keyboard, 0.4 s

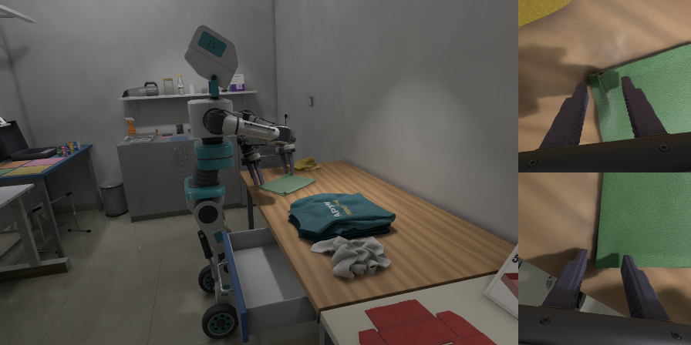R -26 547 1586, 29 95 -10, 64 -27 -72, 45. L 166 547 1766, 15 96 -24, 66 -28 -70, 45. Base. Camera 1381, -1 29 96, 100 5 0

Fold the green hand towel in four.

R> d17 r46 s6 z8 L> d1 r46 s1 z7
